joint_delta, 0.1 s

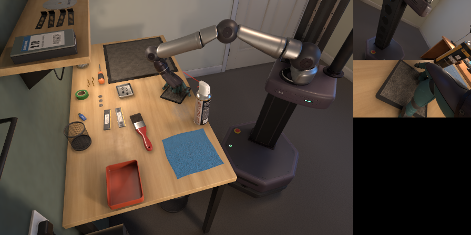R joints 75 78 20 33 -6 105 -156, 279 -513 765, 0 0 -100, -3 100 0, 95, tips 14 -27 117, 23 123 116, 6 43 74, -10 40 66, -21 38 62. Torso joints 601. Camera 1052 -80 1520, -60 -33 -73, -49 87 0

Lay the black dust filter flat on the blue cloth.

R500502500497500503500499t500501500i499500500m500500500r500500500l500500500
